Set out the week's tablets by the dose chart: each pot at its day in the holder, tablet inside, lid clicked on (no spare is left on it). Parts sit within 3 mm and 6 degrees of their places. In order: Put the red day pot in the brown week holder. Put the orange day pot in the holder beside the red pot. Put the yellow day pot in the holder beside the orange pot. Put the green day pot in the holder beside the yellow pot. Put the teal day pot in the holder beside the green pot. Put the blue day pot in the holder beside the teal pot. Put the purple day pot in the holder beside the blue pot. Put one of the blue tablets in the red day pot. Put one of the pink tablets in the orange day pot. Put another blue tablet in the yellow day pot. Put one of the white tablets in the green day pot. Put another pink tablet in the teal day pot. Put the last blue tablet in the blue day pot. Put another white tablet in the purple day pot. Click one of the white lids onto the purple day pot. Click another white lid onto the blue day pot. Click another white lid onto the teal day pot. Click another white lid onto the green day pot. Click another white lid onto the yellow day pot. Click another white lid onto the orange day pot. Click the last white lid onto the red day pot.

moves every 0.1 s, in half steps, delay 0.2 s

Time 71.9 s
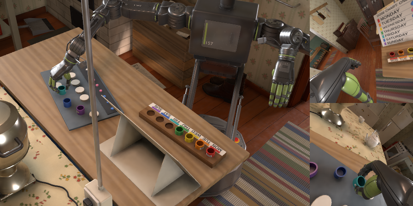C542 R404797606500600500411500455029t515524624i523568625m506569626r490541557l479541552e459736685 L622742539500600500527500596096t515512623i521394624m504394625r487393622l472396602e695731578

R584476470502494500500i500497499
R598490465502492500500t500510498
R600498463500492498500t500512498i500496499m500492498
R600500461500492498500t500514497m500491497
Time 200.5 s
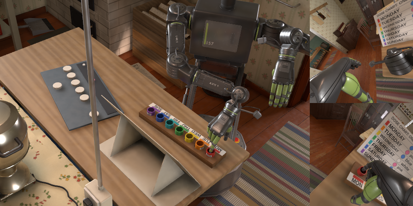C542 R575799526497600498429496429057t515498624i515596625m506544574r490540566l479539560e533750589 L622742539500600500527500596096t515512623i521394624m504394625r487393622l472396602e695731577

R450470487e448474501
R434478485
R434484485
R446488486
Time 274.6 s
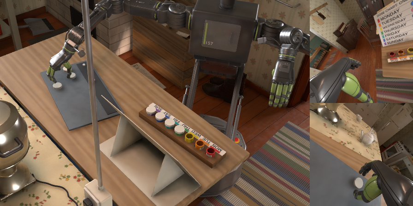C542 R397795622501600501411501455052t515513624i523580625m506580625r490540566l479539559e462735694 L622742539500600500527500596096t515512623i521394624m504394625r487393622l472396602e695731578

R496518501
R500512498500500500500
hold
hold
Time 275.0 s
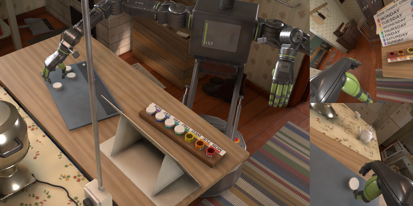C542 R393799624500600501411501455052t515513624i523580625m506580625r490540566l479539559e462736693 L622742539500600500527500596096t515512623i521394624m504394625r487393622l472396602e695731578

hold
hold
hold
R505498497
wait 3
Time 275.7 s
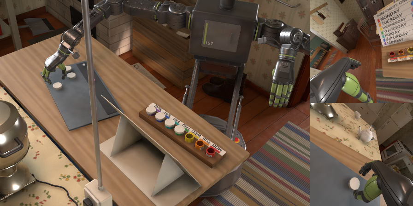C542 R394800624500600501411501455052t515513624i523580625m506580625r490540566l479539559e462736693 L622742539500600500527500596096t515512623i521394624m504394625r487393622l472396602e695731578

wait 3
R503518497
R503536497
R501540496
R503532497
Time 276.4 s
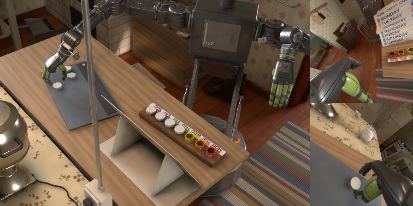C542 R394803624500600501411501455052t515513624i523580625m506580625r490540566l479539559e461736692 L622742539500600500527500596096t515512623i521394624m504394625r487393622l472396602e695731578

R503520497
R502510499
hold
hold
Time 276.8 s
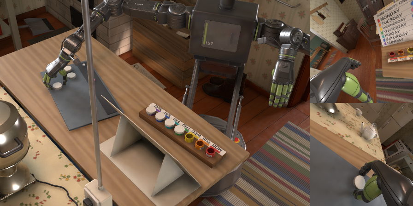C542 R394808623500600501411501455052t515513624i523579625m506580625r490540566l479539559e461736690 L622742539500600500527500596096t515512623i521394624m504394625r487393622l472396602e695731578

hold
Rt500506500i500495500m500495500
R503500497t500503500i500499500m500499500
Rt501515498i500493500m500494499r500500498l500500499
Rt502528494i499486498m499488497r500500497l501500497
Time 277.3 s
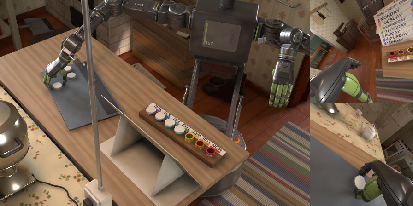C542 R394808623500600501411500455046t515517624i523578625m506577625r490540566l479539559e461736690 L622742539500600500527500596096t515512623i521394624m504394625r487393622l472396602e695731578

Rt504536488i499480496m499482495
Rt503531489m499482494r500500497l501501497
R502498499t503532488i498481496m500479494r500500497
R502490499t501525492i498485497m500483495l500500498
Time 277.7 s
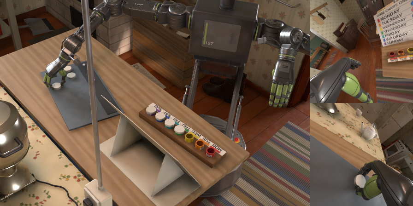C542 R394808623500600501411501455034t516525623i524573625m505575625r490540563l479539556e461736690 L622742539500600500527500596096t515512623i521394624m504394625r487393622l472396602e695731578

R502480499t501522493i498488498m501485496r500500497l500500498
R505468495t501523493l500500498
R512458493m500486496r500501497l500501498
R529452485500498500500
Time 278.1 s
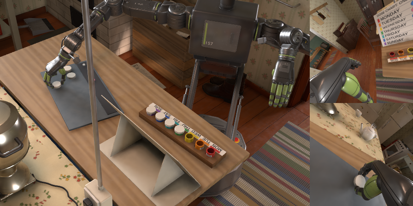C542 R394804623500600501411501455035t516524624i524572625m506574625r490540559l479540554e461736692 L622742539500600500527500596096t515512623i521394624m504394625r487393622l472396602e695731578

R550454475500496500500
R573470463500496500500r499501499l500501499
R590486455500494500500t501526492i498488497m500485496
R597496450500494498500t501529490i498486497m500483495l500501499
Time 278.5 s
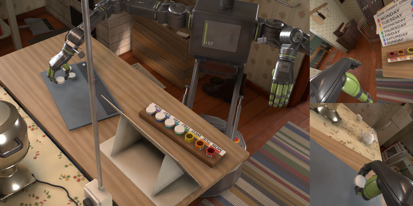C542 R404795618500600500412500453035t516524624i524572625m506574625r490541557l479541552e463735695 L622742539500600500527500596096t515512623i521394624m504394625r487393622l472396602e696731578

R599500451502494499500t502532488i498484496m500481494r500501499
R599500451500494500500t502534487i498483496m500480493
R599500451500494500500r500501499
R599500451500494498500
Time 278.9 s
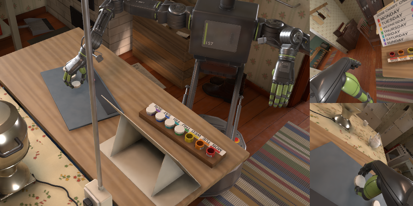C542 R425795608500600500414500449034t515524624i524572625m506574625r490542556l478542551e462735694 L622742539500600500527500596096t515512623i521394624m504394625r487393622l472396602e695731578

R597500450500494498500
R597500450500494500500
R597500450500494500500
R597500450500494498500
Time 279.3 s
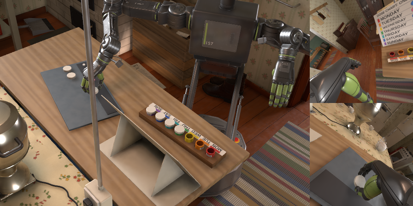C542 R447795598500600500416500446034t515524624i524572625m506574625r490543556l478542551e460736686 L622742539500600500527500596096t515512623i521394624m504394625r487393622l472396602e695731578

R597500450500494498500e491502438 Le495496497
R598502448502494500500e491500428
R598500448500494500500e497502423
R598502448500494498500e502506420
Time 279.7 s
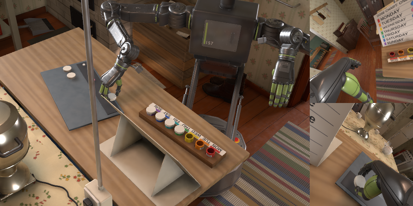C542 R468794587500600500418500442034t515524624i524572625m506574625r490543556l478542551e457737670 L622742539500600499527501596096t515512623i521394624m504394625r487393622l472396602e695731578

R596500448500494500500e507504415
R594500445500494500500
R595500443500494500500
R595500443500494500500t503531489i498485496m500482494
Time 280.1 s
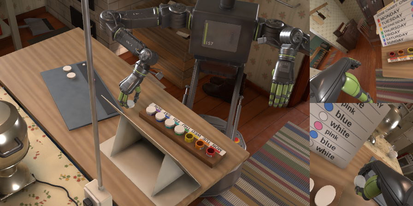C542 R489794576500600500421500439034t515524624i524572625m506574625r490543556l478542551e460739648 L622742539500600499527501596096t515512623i521394624m504394625r487393622l472396602e695731578

R593500443500494500500t503525492i498489497m500485495
R591500441500494500500t503524492m500486495e545504412
R592502439500494500500t502524493e550498416
R590502438500494500500m500486496
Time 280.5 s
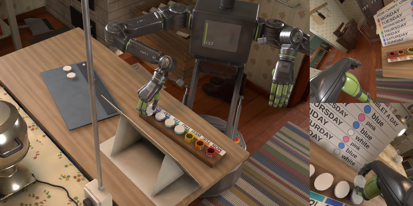C542 R509794564500600500424500435035t515524624i523572625m506574625r490543556l478542551e469741626 L622742539500600500527500596096t515512623i521394624m504394625r487393622l472396602e695731578

R588500436500494500500i499489498
R587500433500494500500
R586502435500494500500e567502440
R576502443498494500500t502528491i498487497m500485495e562500452
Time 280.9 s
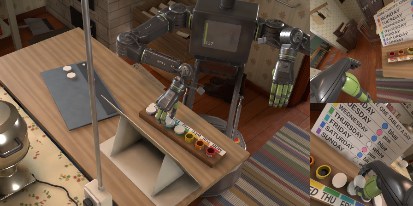C542 R528794550500600501427500432035t515523624i524572625m506574625r490543556l478542551e484742608 L622742539500600500527500596096t515512623i521394624m504394625r487393622l472396602e695731577

R566500451498494500500t502532489i498486496m499483494e553496462
R553502460t503535486i498484495m499481493 Le495496497
R541504467t502528491i498488497m500484495
R529506476t502524493i499490498m500486496
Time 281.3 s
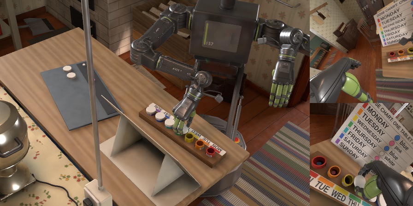C542 R543795540500600501429500429034t515524624i524571625m506574625r490543556l478542551e497742598 L622743539500600500527500596096t515512623i521394624m504394625r487393622l472396602e695731577

R518510486
hold
hold
R500502498
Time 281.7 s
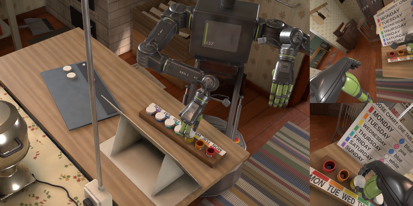C542 R547796536500600500429500429035t515524624i524572625m506574625r490543556l478542551e502742596 L622742539500600500527500596096t515512623i521394624m504394625r487393622l472396602e695731578

hold
R501502496
hold
hold
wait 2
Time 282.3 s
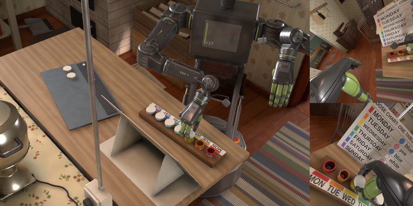C542 R547796536500600500429500429035t515524624i524572625m506574625r490543556l478542551e502742596 L622742539500600500527500596096t515512623i521394624m504394625r487393622l472396602e695731578

hold
hold
hold
R500504498
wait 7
R502504499
R504508499
R502510499
R501510496
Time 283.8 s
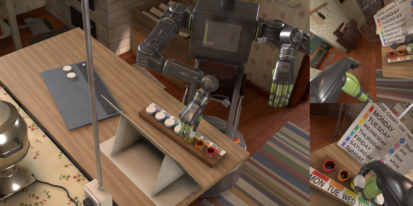C542 R547797537500600500429500429035t515524624i524572625m506574625r490543556l478542551e502743596 L622742539500600500527500596096t515512623i521394624m504394625r487393622l472396602e695731578

R501510496
R502510499
R502510499
R501512496
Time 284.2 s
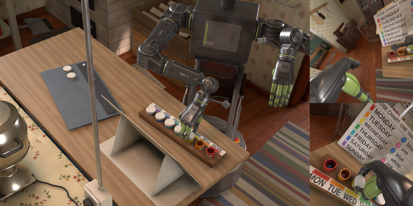C542 R547798537500600500429500429035t515524624i524572625m506574625r490543556l478542551e502744596 L622742539500600500527500596096t515512623i521394624m504394625r487393622l472396602e695731578

R501512496
R500512498
R500516498t501526492i498488497m501485495
R500518498t502529490i498486497m501483494
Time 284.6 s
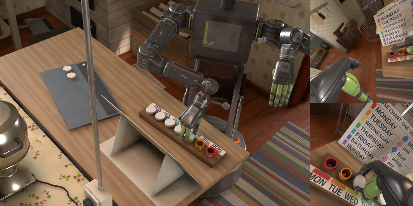C542 R547800537500600500429500429035t515524624i524572625m506574625r490543556l478542551e502745596 L622742539500600500527500596096t515512623i521394624m504394625r487393622l472396602e695731578

R500518498t502533488i497485496m500482493
Rt503535487i498484496m499481494
R500516498m499482494
hold
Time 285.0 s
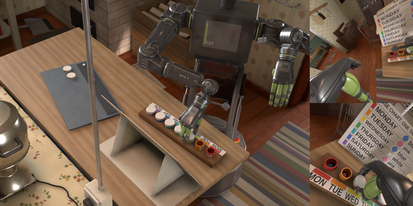C542 R548801536500600499429500429034t515523624i523571625m506573624r490543556l478542551e502745596 L622742539500600499527501596096t515512623i521394624m504394625r487393622l472396602e695731577

hold
R500510500t502527491i498489497m500486495
R500504500t500509498i499496499m500495499
R500504498t500499500i500501500m500501500
R500502498t500497500i500503500m500503500
Rt500496500i500505500m500505500
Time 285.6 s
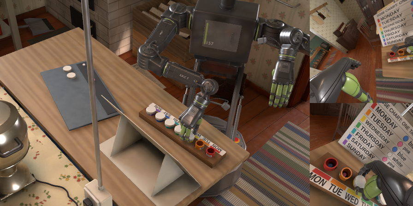C542 R547801536500600500429500429037t515522624i524572625m506574625r490543556l478542551e502745596 L622742539500600500527500596096t515512623i521394624m504394625r487393622l472396602e695731577

Rt500491500i500508500m500508500r500500503l501498502
R502502499t500493500i500505500m500505500r500499504l500499503
R502500499t500496500m500500501r500498507l501498505
R502492499r500499504l500499503
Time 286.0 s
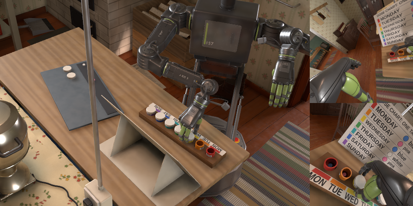C542 R547801537500600500429500429052t515514624i524579625m506582625r490542558l478541553e502745596 L622742539500600500527500596096t515512623i521394624m504394625r487393622l472396602e695731578

R500482498r500501503
R494474500r500500502l500500502
R486470507r500500502
R467480523500502500500
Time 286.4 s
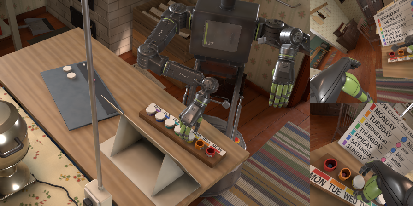C542 R547797537500600500429500429052t515513624i524580625m506580626r490542563l478540556e501744596 L622742539500600500527500596096t515512623i521394624m504394625r487393622l472396602e695731578

R447492538500504500500r500500502l500500502
R431500553502506500500e426490547
R421502560502506500500r500499501
R416500561502506500500l501500501
